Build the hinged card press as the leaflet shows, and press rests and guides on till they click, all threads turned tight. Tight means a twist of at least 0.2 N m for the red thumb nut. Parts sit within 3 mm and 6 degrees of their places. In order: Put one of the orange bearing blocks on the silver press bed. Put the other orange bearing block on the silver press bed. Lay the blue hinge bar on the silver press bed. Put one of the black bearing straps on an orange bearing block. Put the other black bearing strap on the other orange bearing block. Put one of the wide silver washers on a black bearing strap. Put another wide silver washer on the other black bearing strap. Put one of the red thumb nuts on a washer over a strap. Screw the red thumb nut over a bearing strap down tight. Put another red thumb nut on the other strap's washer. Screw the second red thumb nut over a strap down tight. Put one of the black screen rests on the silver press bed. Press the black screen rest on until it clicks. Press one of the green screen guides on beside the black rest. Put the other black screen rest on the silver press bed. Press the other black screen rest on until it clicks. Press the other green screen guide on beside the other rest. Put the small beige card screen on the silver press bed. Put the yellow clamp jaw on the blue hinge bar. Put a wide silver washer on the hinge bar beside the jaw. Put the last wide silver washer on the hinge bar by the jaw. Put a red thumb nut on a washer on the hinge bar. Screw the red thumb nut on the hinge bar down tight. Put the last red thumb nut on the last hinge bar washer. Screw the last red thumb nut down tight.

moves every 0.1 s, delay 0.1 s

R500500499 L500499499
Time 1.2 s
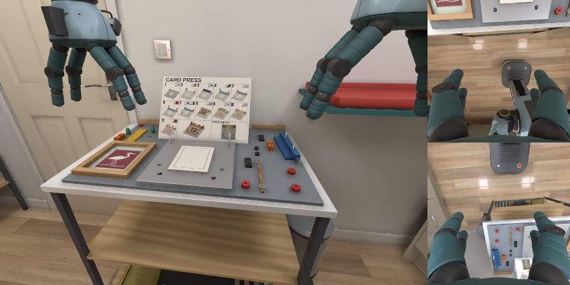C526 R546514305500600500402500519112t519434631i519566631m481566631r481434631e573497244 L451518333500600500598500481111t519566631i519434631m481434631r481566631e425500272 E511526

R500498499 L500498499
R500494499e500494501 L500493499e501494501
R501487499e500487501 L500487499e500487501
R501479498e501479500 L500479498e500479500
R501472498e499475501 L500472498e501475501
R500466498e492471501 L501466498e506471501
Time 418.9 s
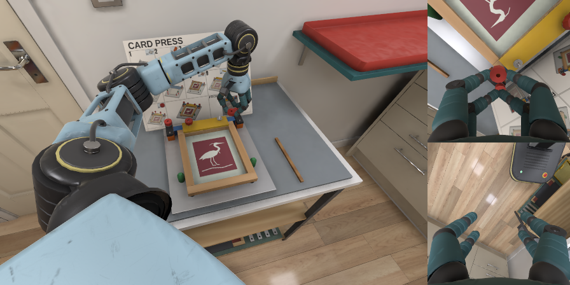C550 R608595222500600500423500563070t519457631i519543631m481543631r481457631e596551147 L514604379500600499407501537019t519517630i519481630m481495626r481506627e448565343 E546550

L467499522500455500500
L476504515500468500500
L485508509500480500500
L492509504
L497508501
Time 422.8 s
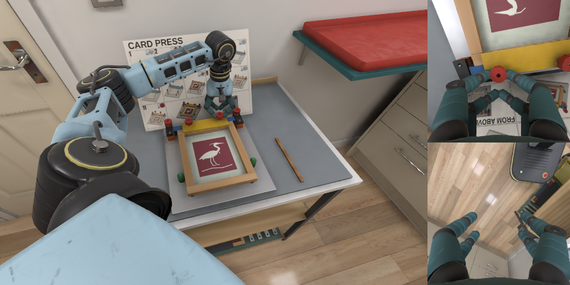C550 R608595222500600500423500563070t519457631i519543631m481543631r481457631e596551147 L505612381501600500400501493019t519517630i519482630m481495626r481506627e440565341 E546550

L500499499500503500500t500481492i500531484m500517490r500483490
L501499499500508500500t500479490i500533482m500519488r500481488
L503499499500521500500t500478490i500534481m500520488r500480488
L506499498500535501500
L508499497500551501500
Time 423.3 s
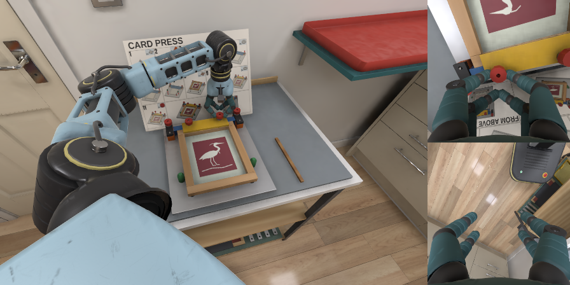C550 R608595222500600500423500563070t519457631i519543631m481543631r481457631e596551147 L506612381501600500400501506018t519517630i519482630m481495626r481506626e441566341 E546550

L509499495500563500500
L509499493500570500500
L508499490500574500500
L507499489501575500500
L505499487500575500500
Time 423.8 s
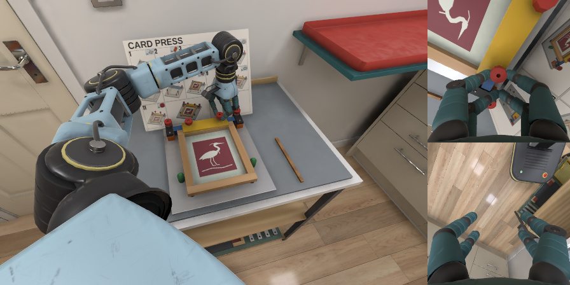C550 R608595222500600500423500563070t519457631i519543631m481543631r481457631e596551146 L509612379500600500440500580018t519517630i519482630m481495626r481506626e443566341 E546550

L502499487500575499500
L499499486500575500500
L497499487500575500500
L495499487500575500500
L492499489500575500500
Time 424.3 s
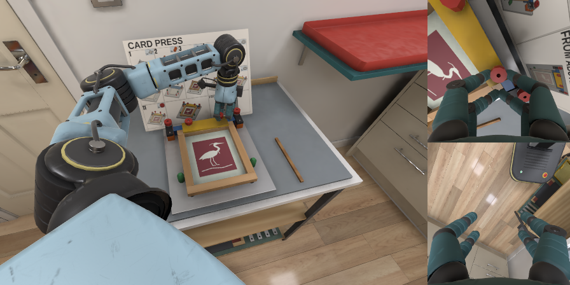C550 R608595222500600500423500563070t519457631i519543631m481543631r481457631e596551146 L510612375500600500537500593018t519517630i519482630m481495626r481506626e442565341 E546550

L490499490500576500500
L489499492500576500500
L488499494500575500500
L487499497500575500500
L487499500500575500500
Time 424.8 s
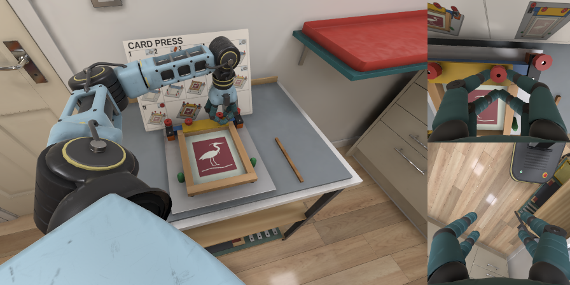C550 R608595222500600500423500563070t519457631i519543631m481543631r481457631e596551147 L506612372500600500599500517018t519517630i519482630m481495626r481506626e437563340 E546550

L487499502500575500500
L488499505500575500500
L490499507500576500500
L491499509500576500500
L493499510500576500500
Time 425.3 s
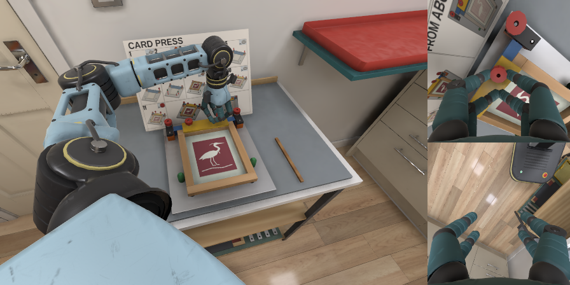C550 R608595222500600500423500563070t519457631i519543631m481543631r481457631e596551147 L502612374500600500566500425018t519517630i519482630m481495626r481506626e434561339 E546550

L496499511500575500500i500534481
L498499511500575500500
L501499511500575500500e507499503
L504499511500576500500
L505499509500572500500
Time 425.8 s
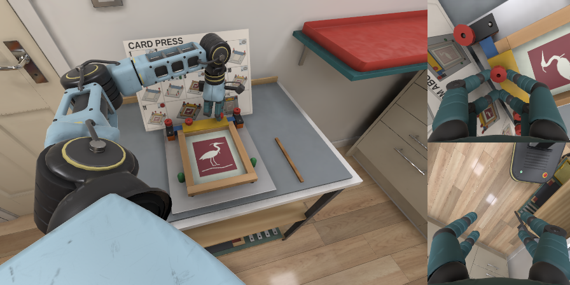C550 R608595222500600500423500563070t519457631i519543631m481543631r481457631e596551147 L501612378500600500470500405018t519517630i519482630m481495626r481506626e435562339 E546550

L505499506500553500500
hold
hold
hold
hold
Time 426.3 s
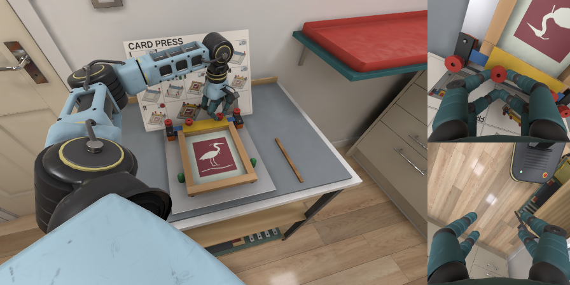C550 R608595222500600500423500563070t519457631i519543631m481543631r481457631e596551147 L502613380500600500424499435018t519517630i519482630m481495626r481506626e437562340 E546550

L500499499500501499500
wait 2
L500499499500500500500
hold
L499499499500499500500t500487495i500522490m500512493r500487493
L499499498500496500500t500498499i500504499m500502499r500498499
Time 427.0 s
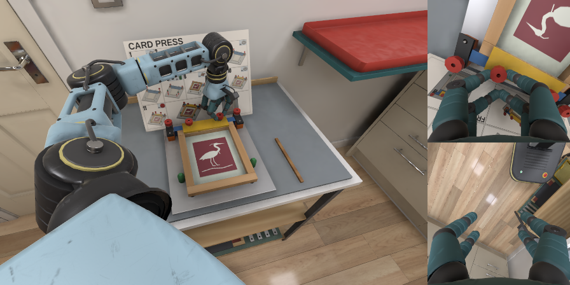C550 R608595222500600500423500563070t519457631i519543631m481543631r481457631e596551147 L503613380500600500423500436018t519517630i519482630m481495626r481506626e437562340 E546550

L498499497500489500500t500502500i500498500m500498500r500502500
L497499496500475500500t500503500i500496500m500497500r500504500
L495500494500460500500t500505500i500495500m500490501r500509501
L495500491500444500500t500506501i500495500m500487503r500511503
L495500489500433500500t500503500i500498500m500487503r500511503
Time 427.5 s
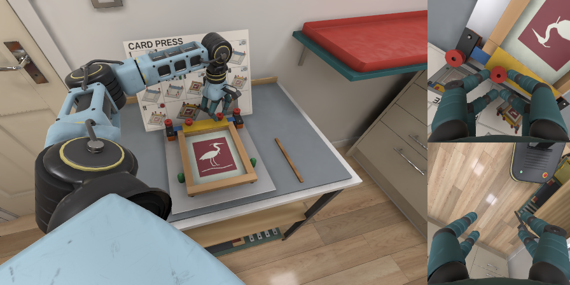C550 R608595222500600500423500563070t519457631i519543631m481543631r481457631e596551147 L502613379500600500445500417028t519522630i519477631m481489627r481512627e436562340 E546550

L497499488500426500500m500491503r500509503
L499499487500423500500m500494502
L502499487500422500500t500500501r500504501
L504500488500422500500
L507499490500423500500
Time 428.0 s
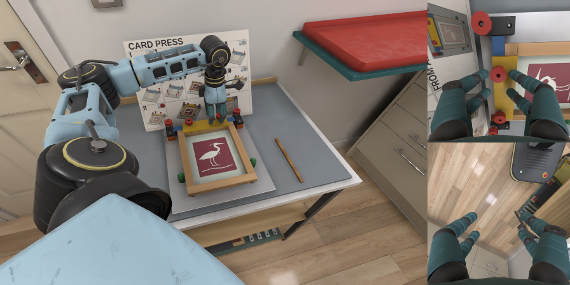C550 R608595222500600500423500563070t519457631i519543631m481543631r481457631e596551147 L501613375500600500540500408032t519524631i519476631m481477631r481523631e434561339 E546550

L509500491500423500500m500499500
L510499493500422500500
L511500495500422500500
L512499498500422500500e511505504
L512500501500422500500e511504504
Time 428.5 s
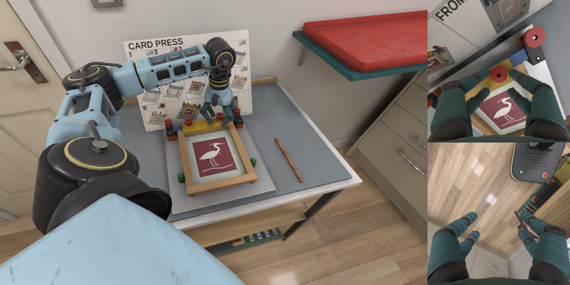C550 R608595222500600500423500563070t519457631i519543631m481543631r481457631e596551147 L505613372500600500599500490032t519524631i519476631m481476631r481524631e436563340 E546550

L511499503500422500500
L510499505500423500500
L508499507500423500500
L507499510500422500500
L504499511500422500500
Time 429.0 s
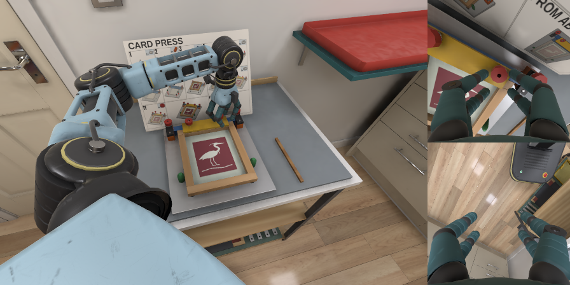C550 R608595222500600500423500563070t519457631i519543631m481543631r481457631e596551147 L509612373500600500567500575032t519524631i519476631m481476631r481524631e440564341 E546550

L502500511500422500500
L499500511501423500500
L497500511501423500500
L494499510501423500500
L492499509500422500500
